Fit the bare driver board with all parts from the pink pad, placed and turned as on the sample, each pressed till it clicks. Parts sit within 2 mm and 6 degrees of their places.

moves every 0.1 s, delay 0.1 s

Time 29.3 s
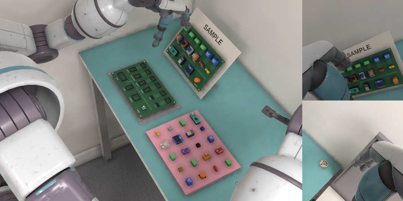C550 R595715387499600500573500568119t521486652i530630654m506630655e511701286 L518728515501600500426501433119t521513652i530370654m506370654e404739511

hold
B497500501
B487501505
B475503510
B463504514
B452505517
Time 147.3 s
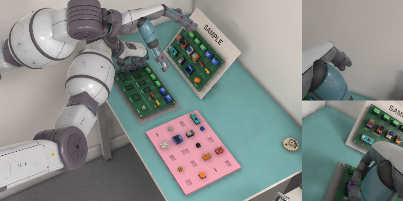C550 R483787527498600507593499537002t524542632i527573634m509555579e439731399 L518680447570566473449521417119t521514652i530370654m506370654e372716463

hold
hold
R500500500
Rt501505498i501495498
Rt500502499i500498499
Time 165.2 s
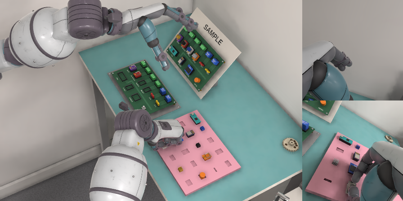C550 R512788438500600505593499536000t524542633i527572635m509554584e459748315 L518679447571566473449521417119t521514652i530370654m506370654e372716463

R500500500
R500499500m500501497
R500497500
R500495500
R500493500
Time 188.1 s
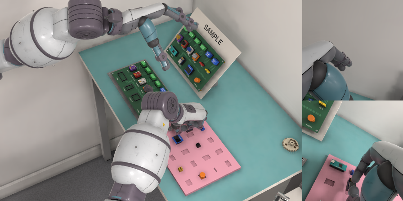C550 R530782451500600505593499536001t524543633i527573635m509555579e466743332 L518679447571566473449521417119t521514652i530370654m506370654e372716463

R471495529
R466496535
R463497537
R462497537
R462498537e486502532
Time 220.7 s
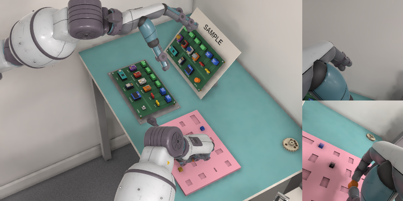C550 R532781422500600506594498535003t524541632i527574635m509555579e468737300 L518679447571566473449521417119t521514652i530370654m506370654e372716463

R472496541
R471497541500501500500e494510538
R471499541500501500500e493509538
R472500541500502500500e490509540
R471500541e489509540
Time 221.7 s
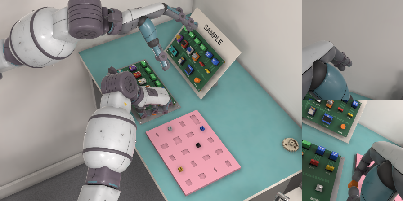C550 R501780466500600505596499529003t524541632i527574635m509555579e458748343 L518679447571566473449521417119t521514652i530370654m506370654e372716463

R482504525e490501524
R487507517
R494506510
R497505504
hold
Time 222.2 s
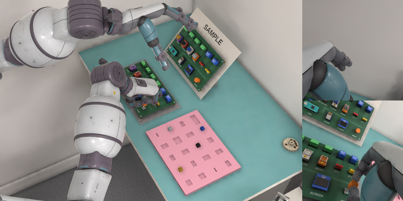C550 R494783477501600505596498528003t524541632i527574635m509555579e452748354 L518679447571566473449521417119t521514652i530370654m506370654e372716463

hold
hold
R499501499501501499500
R498502499502501497500
R498504499
R499504500500500499500
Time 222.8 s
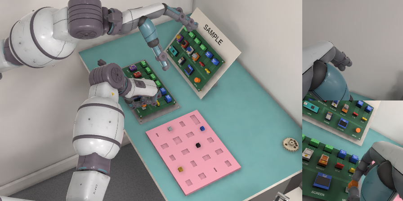C550 R493784477503600506596496528003t524541632i527574635m509555579e451749353 L518679447571566473449521417119t521514652i530370654m506370654e372716463

R501505500
R500506500
R500507500
R500507500
hold
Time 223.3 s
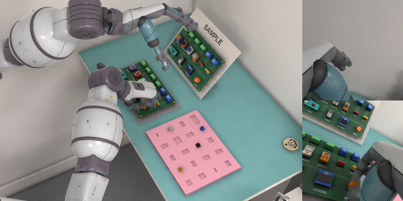C550 R493786477503600506596495528003t524541632i527574635m509555579e451750353 L518679447571566473449521417119t521514652i530370654m506370654e372716463

hold
R500504500t502509497i502492497
R500507500500501500500t502513494i502488494
R500509500i502487494
R500512500t503514494
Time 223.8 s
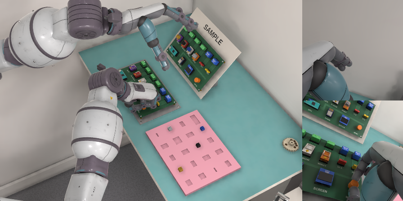C550 R493788477504600506596495527003t524542632i527574634m509555579e450750353 L518679447571566473449521417119t521514652i530370654m506370654e372716463

Rt503514495
Rt502514495i502487494
hold
R500509500
R500503500
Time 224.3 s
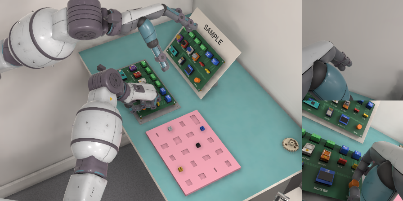C550 R493788477504600507596495527003t523542631i527574633m509555579e450750353 L517679447571566473449521417119t521514652i530370654m506370654e372716463

R500498500
R500497500
hold
R500498500
hold
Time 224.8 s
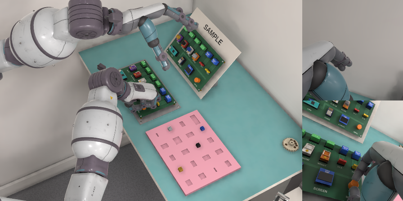C550 R493788477503600506596495527002t523542632i527573634m509555579e450751353 L518679447571566473449521417119t521514652i530370654m506370654e372716463

Rt502510495i502490495
Rt501504499i501496499
Rt500499500i500500499
Ri500500499
Rt500500499i500501499
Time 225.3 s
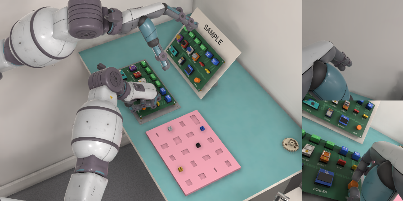C550 R493787477504600506596495527004t523541633i527574635m509555579e450750353 L518679447571566473449521417119t521514652i530370654m506370654e372716463

Rt500500499
Rt500497499i499503499
hold
Ri500502500
Rt501499501i500501501m500499506
Rt501500501i500501501m500498509
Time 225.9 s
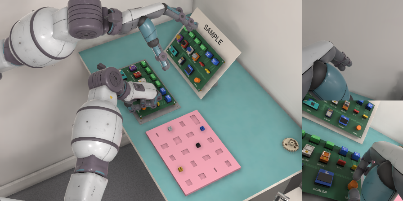C550 R493787477504600506596495527009t523537632i526578634m509555579e450750353 L518679447571566473449521417119t521514652i530370654m506370654e372716463

R500498500m500498509
R500495500m500500507
R500492500m500501505
R500491499t501502501i500499501m500501504
R502490496t501502500i500499500m500501502e507497497
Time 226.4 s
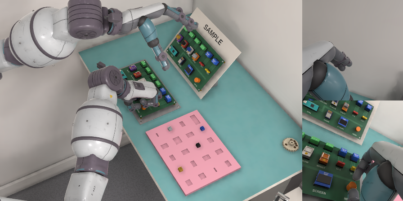C550 R493785477504600506596495527009t524537633i526579635m509554591e450750353 L518679447571566473449521417119t521514652i530370654m506370654e372716463

R504490491t501506498i501495498m500500498
R509491483500499501500t500499500i500499500m500500501
R513494475t500503499i500496499m500500499
R516496466499498501500t499499501i499501501m500500501
R519498460
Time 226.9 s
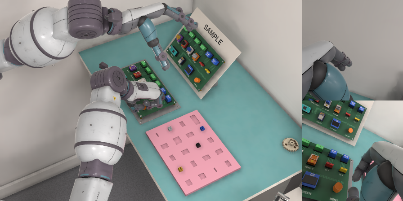C550 R497780470503600506596495528005t525540633i527576634m509554592e454749347 L518679447571566473449521417119t521514652i530370654m506370654e372716463

R522498457500498501500m500500501e514496458
R522499457500498501500e514493456
R522499457499498501500e512492457
R521500457499498501500e510492458
R521501457499498501500e509491457
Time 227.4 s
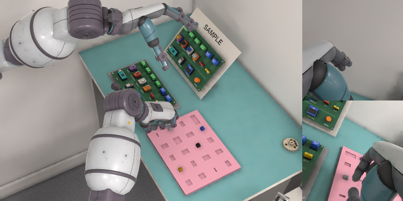C550 R508779447502600506595496532005t524540633i526577635m509554593e461747324 L518679447571566473449521417119t521514652i530370654m506370654e372716463

R521501457500498501500e509489457
R521502458500498501500e507487458
R520506459e505487461
R517506466499499501500
R513508473
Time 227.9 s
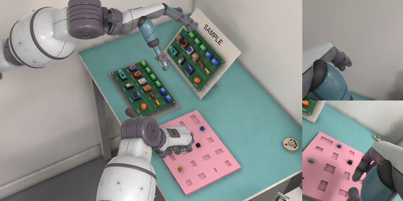C550 R519780424501600505594497535005t524540633i526577635m509554593e465741301 L518679447571566473449521417119t521514652i530370654m506370654e372716463

R509511482500499500500
R506513489
R502509495
hold
hold
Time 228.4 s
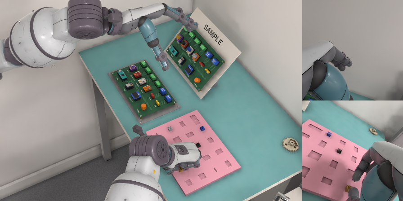C550 R523785414500600505593498536005t524540633i526577635m509554593e464738292 L518679447571566473449521417119t521514652i530370654m506370654e372716463

hold
R500510501
R500517501
R500515501499499501500
R500507501
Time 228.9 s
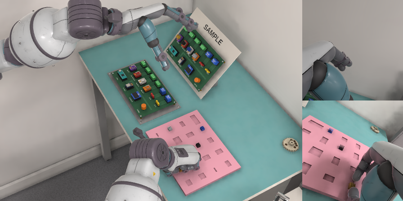C550 R523790415500600504593499536005t524540633i526577635m509554593e463740293 L518679447571566473449521417119t521514652i530370654m506370654e372716463

R500503500500500500500
hold
R500502499
Rt500502501i500499501
Rt500505501i500496501
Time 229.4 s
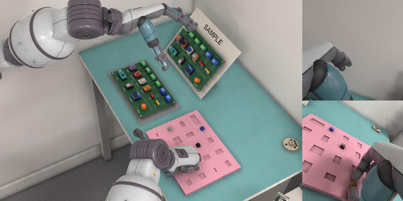C550 R524790415500600504593499537005t524540633i526576635m509554593e463740293 L518679447571566473449521417119t521514652i530370654m506370654e372716463

Rt500505500
Rt500504500i500495500
Rt500499499i500499499
Rt501502498i501497498m500500498
Rt501505497i501495497m500499496
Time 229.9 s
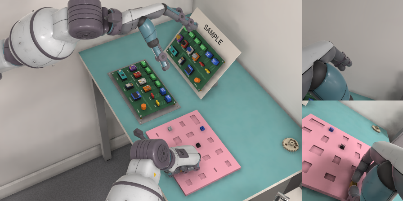C550 R524790415500600504593499537000t524544633i527573635m509554593e463740293 L518679447571566473449521417119t521514652i530370654m506370654e372716463

hold
Rt501506498i501495498m500500496
Rm500500496
Rm500500496
Rm500500496
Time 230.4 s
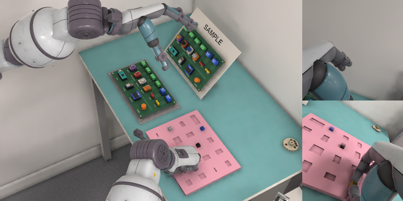C550 R524790415499600504593499537000t524544632i527572634m509554586e463740293 L518679447571566473449521417119t521514652i530370654m506370654e372716463

hold
Rm500500496
R500500500
R500498500
R500497500m500501498
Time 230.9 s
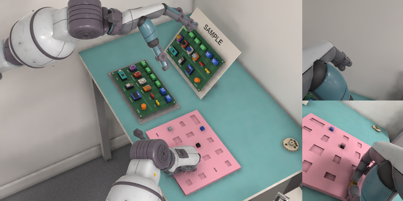C550 R523790415499600504593499537000t524545632i527572634m509554581e463740293 L518679447571566473449521417119t521514652i530370654m506370654e372716463

R501495500
R500494500
R500492501
R498488504
R496485510
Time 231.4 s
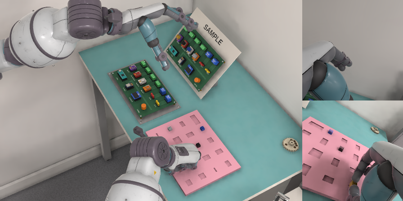C550 R524787415500600504593499537000t524545632i527572634m509555579e464739293 L518679447571566473449521417119t521514652i530370654m506370654e372716463

R493486519
R490490528e503505525
R487493538e502507535
R484495545e499510543
R482495548e496510547
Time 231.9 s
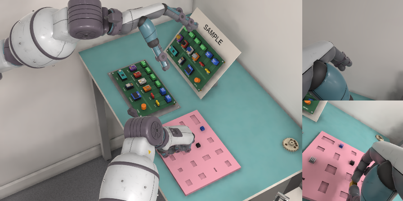C550 R518781430499600504593499537000t524545632i527572634m509555579e465741304 L518679447571566473449521417119t521514652i530370654m506370654e372716463

R482496548e495509547
R483496549e494507547
R482499548e493505547
R482499548e492503546
R483499548e491501546
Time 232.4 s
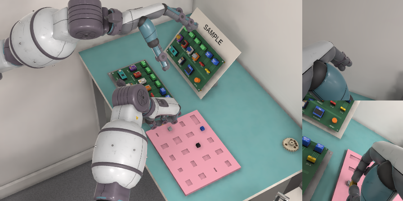C550 R509779456499600504593500537000t524545632i527572634m509555579e463746331 L518679447571566473449521417119t521514652i530370654m506370654e372716463

R482500548e490499546
R482499548e489497545
R482499548e489495545
R482500548
R483500548
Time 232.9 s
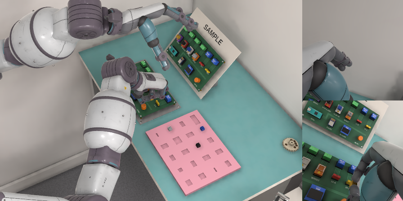C550 R499780483499600504593500537000t524545632i527572634m509555579e457744356 L518679447571566473449521417119t521514652i530370654m506370654e372716463

R483499548
R483499548
R482499547
R482500547e486482542
R484501545
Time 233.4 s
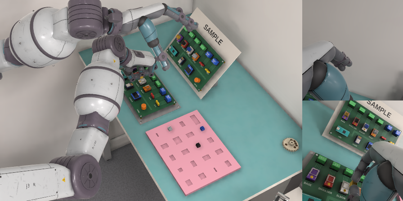C550 R489780509498600503593500537000t524545632i527572634m509555579e449738382 L518679447571566473449521417119t521514652i530370654m506370654e372716463

R487502538
R490502529
R493503519
R496505511
R498504505
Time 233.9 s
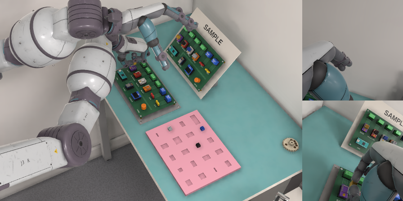C550 R483781526499600503593500537000t524545632i527572634m509555579e442728400 L518679447571566473449521417119t521514652i530370654m506370654e372716463

hold
hold
R499505499503501495500
R497508499505501490500
R496509499503500492500
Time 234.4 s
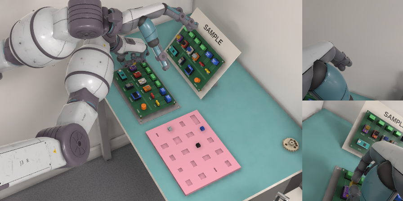C550 R483783527504600506593494536000t524545632i527572634m509555579e441729400 L518679447571566473449521417119t521514652i530370654m506370654e372716463

R499505500
R500503501
R500504500
R500504499
R500503499
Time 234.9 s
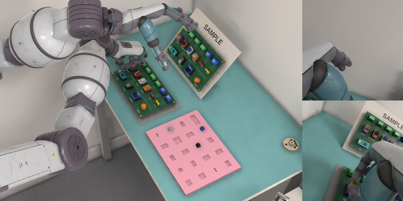C550 R483786527508599508593489536000t524545632i527572634m509555579e439732398 L518679447571566473449521417119t521514652i530370654m506370654e372716463

R500502500
hold
hold
hold
R501500500t501504498i500496499m500501500
Rt500501500i500499500
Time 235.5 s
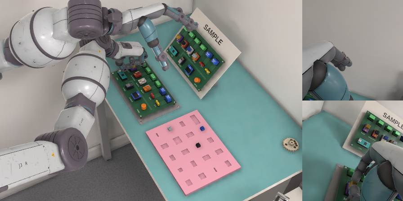C550 R483786527508599508593489536000t524545632i527572634m509555579e439732398 L518679447571566473449521417119t521514652i530370654m506370654e372716463

Rt500499500i500501500m500499500
R500500500m500499500
Rt500499500
Rt500499500i500501500
Rt500498500i500502500
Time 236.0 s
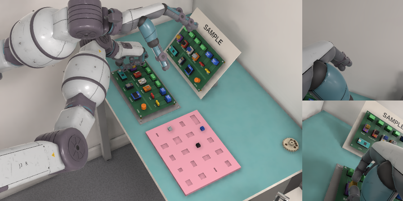C550 R483786527508599508593489536001t524543633i527574635m509554579e439732398 L518679447571566473449521417119t521514652i530370654m506370654e372716463

R500500500501500500500t500498500
Rt500498500m500500501
Rm500499507
R500498501i499501500m500499509
R500495500t500499501i499501501m500499508
R499492500500500501500m500501507
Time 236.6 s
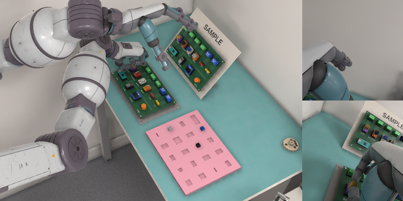C550 R483786527509599509593489536004t524541632i527576635m509553585e439732398 L518679447571566473449521417119t521514652i530370654m506370654e372716463

R496492498500500505500
R493493496499499510500
R494498496499499510500
R496500497500500508500m500500501
R497502498
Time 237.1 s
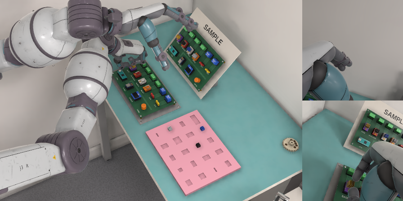C550 R480782525498600508593499536005t524540633i526577636m509554592e440732397 L518679447571566473449521417119t521514652i530370654m506370654e372716463

R499504500
R500511500
R500516500e500499500
R499516499
Ri499502503
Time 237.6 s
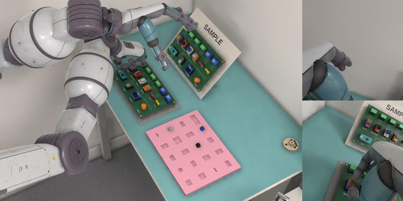C550 R480784525495599510593502536005t524540633i527575633m509554593e440732396 L518679447571566473449521417119t521514652i530370654m506370654e372716463

hold
R498511500i499503505
R498502500
R498493500i499503506
R499493500i499503505
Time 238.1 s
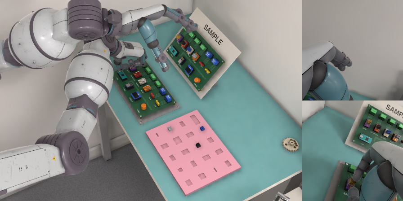C550 R480784525495599510593501536005t524540634i527576634m509554593e440732396 L518680447570566473449521417119t521514652i530370654m506370654e372716463

hold
hold
Ri500499498
R500500499i500498497
R503498496
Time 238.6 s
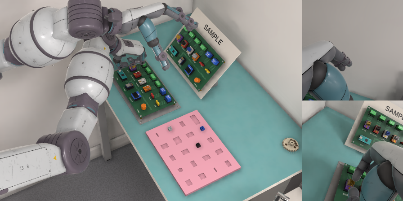C550 R479782525494599509593502536006t524540633i526579638m509554593e441732396 L518679447571566473449521417119t521514652i530370654m506370654e372716463

R506496491i500499499
R511496484
R516498476499500500500
R522499467
R527499461499500500500e520512466
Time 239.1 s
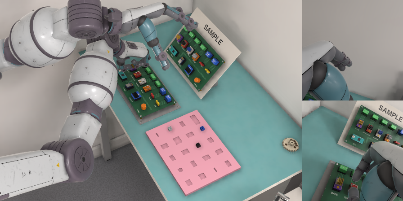C550 R484780518495599508593502536005t524540634i526577636m509554593e444735390 L518679447571566473449521417119t521514652i530370654m506370654e372716463

R529500458e521510463
R528500459499500500500e519509463
R528500459499500499500e518507464
R528502458
R529502459499500500500
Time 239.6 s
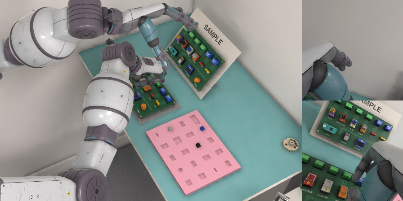C550 R499779496496600508593501536005t524540634i526577636m509554593e455740370 L518679447571566473449521417119t521514652i530370654m506370654e372716463

R529502459499500500500
R528501458
R528501458499500500500e516500463
R529501459499500499500e516497464
R529501459
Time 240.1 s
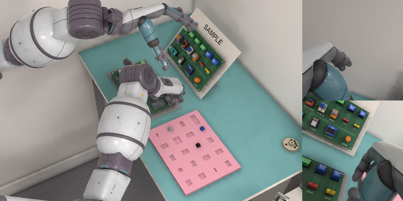C550 R515779473497600507593500536005t524540634i526577636m509554593e463742350 L518679447571566473449521417119t521514652i530370654m506370654e372716463

R528501458499500500500
R528502458
R528504459499500499500
R527505461e510493467
R522507467
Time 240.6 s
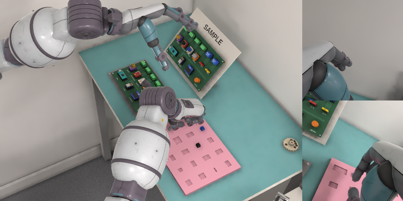C550 R530779450499600505593499536005t524540634i526577636m509554593e468741330 L518679447571566473449521417119t521514652i530370654m506370654e372716463

R518507474
R512511483
R507514490499500500500
R503510496
R501503499
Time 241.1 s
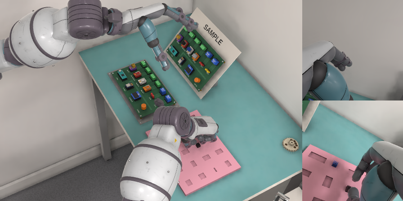C550 R539785438499600505593499536005t524540634i526577636m509554593e470739320 L518679447571566473449521417119t521514652i530370654m506370654e372716463

hold
hold
R501508500500500499500
R501515501
R501514501500501499500
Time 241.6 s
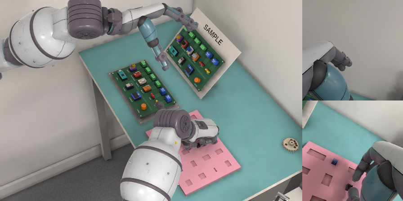C550 R540788437500600504593499536005t524540634i526577636m509554593e470739320 L518679447571566473449521417119t521514652i530370654m506370654e372716463

R500508501
hold
hold
Rt500501500i500498500
Rt500505500i501495500
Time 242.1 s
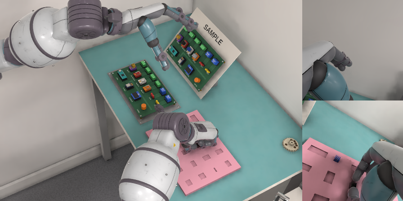C550 R540790438501600505593498536005t524540633i526577636m509554593e468740320 L518679447571566473449521417119t521514652i530370654m506370654e372716463

Ri501495500
Rt500504500i500495500
Rt500499499i500499499
Rt501502498i501497498m500500498
Rt501505497i501495497m500499496
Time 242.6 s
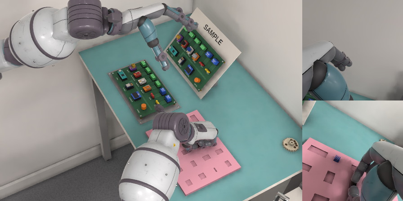C550 R540790438501600505593498536000t524543633i527572635m509554593e468740320 L518679447571566473449521417119t521514652i530370654m506370654e372716463

Rt501506497
Rt501506498i501494498m500500496
Rm500500496
Rm500500496
Ri501494497m500500496
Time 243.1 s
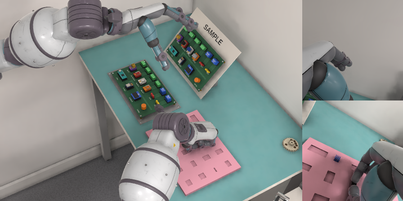C550 R540791438501600505593498536000t524544633i527571635m509554586e468741320 L518679447571566473449521417119t521514652i530370654m506370654e372716463

Rm500500496
hold
R501499500m500501497
R501498500
R500496500
